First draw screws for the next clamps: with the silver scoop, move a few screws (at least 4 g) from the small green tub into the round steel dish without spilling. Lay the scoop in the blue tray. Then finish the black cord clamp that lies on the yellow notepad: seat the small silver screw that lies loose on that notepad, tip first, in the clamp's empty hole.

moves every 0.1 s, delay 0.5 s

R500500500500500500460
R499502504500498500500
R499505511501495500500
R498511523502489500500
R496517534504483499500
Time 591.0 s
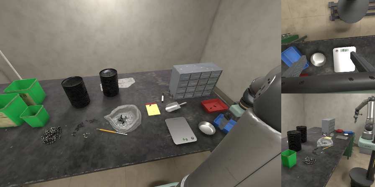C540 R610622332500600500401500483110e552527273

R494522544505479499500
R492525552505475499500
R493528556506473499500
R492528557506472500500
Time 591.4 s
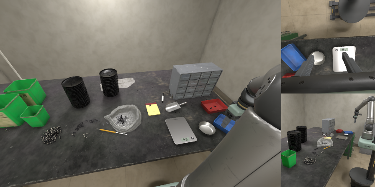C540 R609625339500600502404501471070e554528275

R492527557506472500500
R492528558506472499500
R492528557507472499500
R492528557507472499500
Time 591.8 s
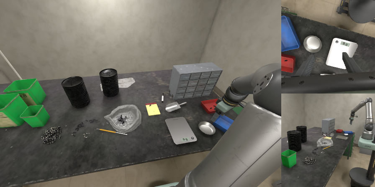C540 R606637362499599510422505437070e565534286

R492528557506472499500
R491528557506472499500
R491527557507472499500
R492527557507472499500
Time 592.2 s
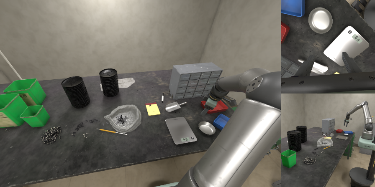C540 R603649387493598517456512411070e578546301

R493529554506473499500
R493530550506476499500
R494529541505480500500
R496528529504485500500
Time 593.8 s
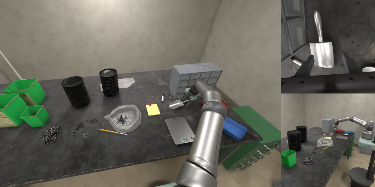C540 R595680435478595522535529411070e584603338

B500466500
B500479500
hold
hold
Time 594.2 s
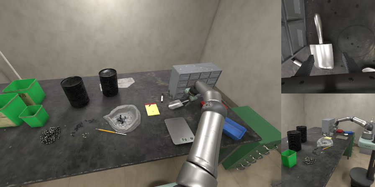C540 R595680435478595523535529411070e584603338

hold
hold
hold
hold
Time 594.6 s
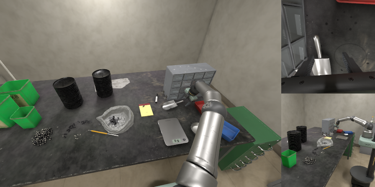C540 R595681435478595522535529411070e583603338

R497502503501500501460
R493505507503500501460
R488510512505500502467
R486513514505500502500
R487515513505500502500
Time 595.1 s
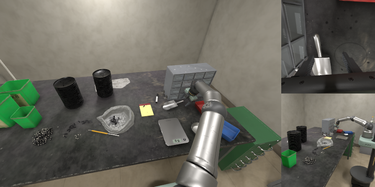C540 R595680435478595523535529411070e584603338

R489514512504500502500
R492516509
R493517507
R495517505
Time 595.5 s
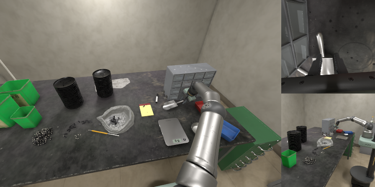C540 R591683439476593527535535413025e583606339

R495515505
R494510503
R494505500
R496501499
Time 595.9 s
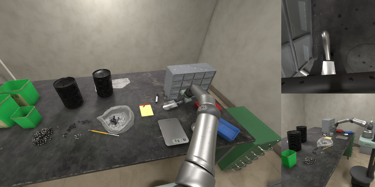C540 R587691444474591531534539414025e580613341

R497500499
R498500499
hold
hold
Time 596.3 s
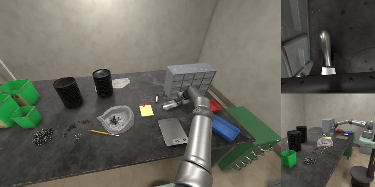C540 R584696445474591531534539414025e578617343

R500500500500500500474
hold
hold
hold
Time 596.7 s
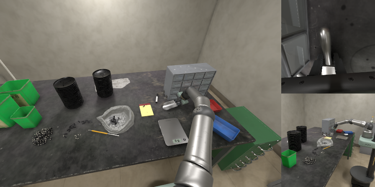C540 R583696445474591531534539414025e578616343

hold
hold
R500496499
R500491498
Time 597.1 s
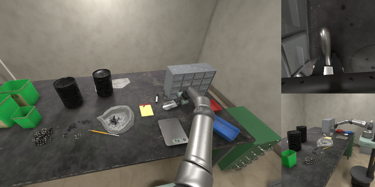C540 R583696445474591531534539414017e578616343

R500483497
R499477496
R493471494
R486468491499499499500
R476465486499500498500
R467464483498500498500
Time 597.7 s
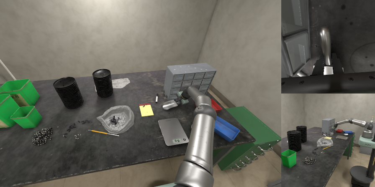C540 R583691444474591531534539414017e580611341

R462463481498500498500
R459464481498500498500
R458464481498500498500
R458464481497500498500
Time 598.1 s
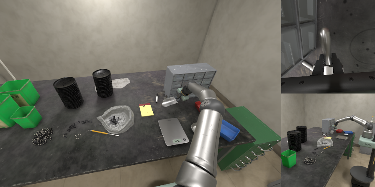C540 R577679440476592531535538414017e581594337

R456466482498500498500
R455469483499500498500
R451475485499500498500
R449480488
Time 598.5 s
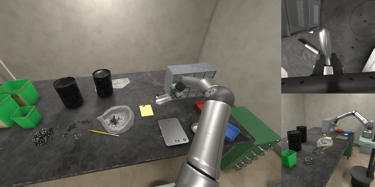C540 R557660431480594528536534413017e574573331

R450485491500500499500
R455488492500500499500
R466492494500499499500
R479495496
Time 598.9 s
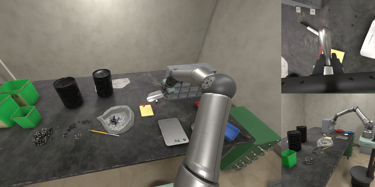C540 R539649424483595527537531412017e562558326

R491498498500500500500
R497499500
hold
hold
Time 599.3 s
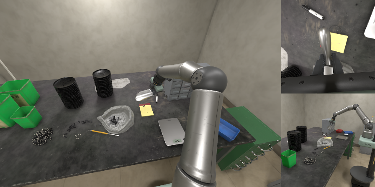C540 R519643421485595527538531413017e552553325

hold
B500504500
B500509500
B500516500
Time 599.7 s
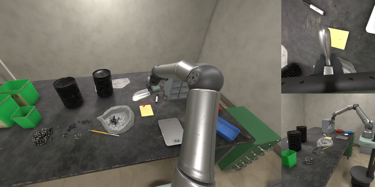C540 R517643420485595527538531413017e550552325

B500522500
B500528500
B500534500
B500540500
B500545500
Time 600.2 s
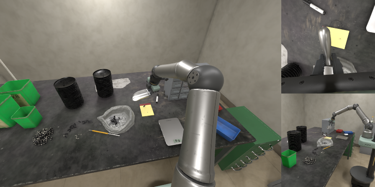C540 R517643420485595527538531413017e549552325

B500550500
B500554501
B500558501
B500561500
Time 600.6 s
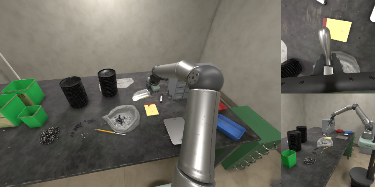C540 R517643420485595527538531413017e548552324

B500564500
B500567500
B500569500
B500571500
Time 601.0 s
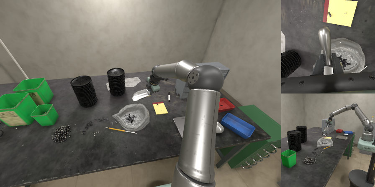C540 R517643420485595527538531413017e547552324

B500572500
B500572501
B500571501
B500570500
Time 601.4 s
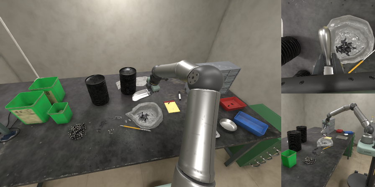C540 R517643420485595527538531413017e550552325

B500568500
B500566500
B500564500
B500561500
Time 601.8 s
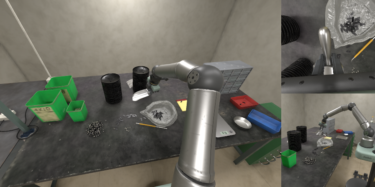C540 R517643420485595527538531413017e550552325

B500557500
B500553500
B500548501
B500543501
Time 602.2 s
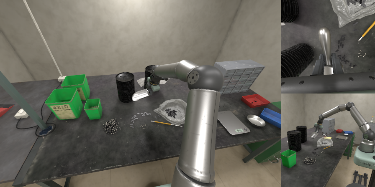C540 R517643420485595527538531413017e547552324

B500538500
B500533500
B500526500
B500520500
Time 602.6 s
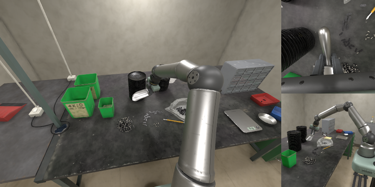C540 R517643420485595527538531413017e548552324

R501500500 B500514500
B500508500
hold
hold
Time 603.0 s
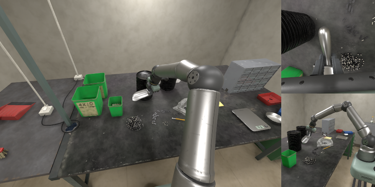C540 R517643420485595527538531413017e550552325

hold
hold
hold
Re492497499
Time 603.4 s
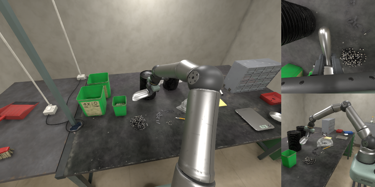C540 R517643420485595527538531413017e550552325

Re484494498
Re481494498
Re480495498
Re480496498
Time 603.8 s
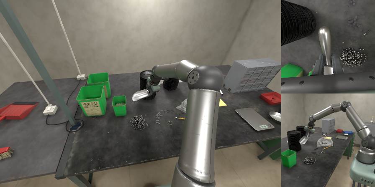C540 R517643420485595527538531413017e550552325

Re480496498
Re481497499
R496498504501498498500
R492496510502494495500
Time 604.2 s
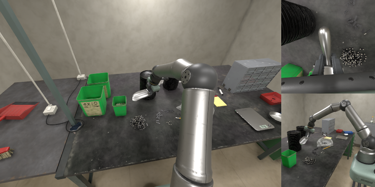C540 R517643420485595527538531413017e542550324

R484493517503490492500
R476489523504486490500
R471487527506483488500
R469487527508482487500
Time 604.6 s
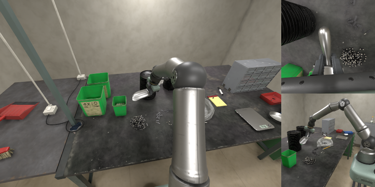C540 R516643421485595527539531413017e535549324

R466486525509482487500
R463486524511482488500
R462487522512481488500
R461487519513480489500
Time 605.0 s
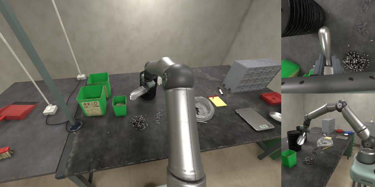C540 R505638432495595532564528428017e527554328

R459487516514480490500
R457487512516479490500
R456489509518478491500
R457489505519477493500
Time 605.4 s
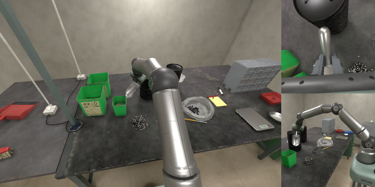C540 R491633441501589545584524450017e517558331

R460490502519477495500
R462493498519477497500
R470501495517480498500
R479508492513485500500
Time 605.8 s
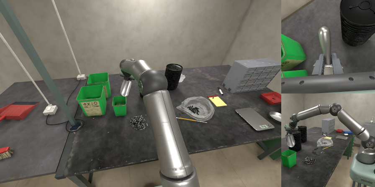C540 R472628447496576565597517485017e508558329

R488517489508491500500
R496524487504496500500e472506490
R500528487e476508492
R503530487
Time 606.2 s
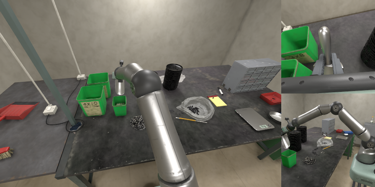C540 R456625447476556579597510522017e502556324

R501530487
R502529487
R502525489
R502521491
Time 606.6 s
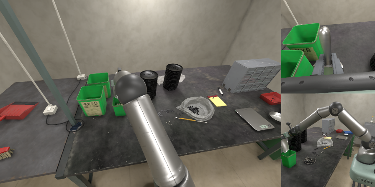C540 R453637441469550581595508532017e489558319

R501516493
R501514493
R501512494
R501514494
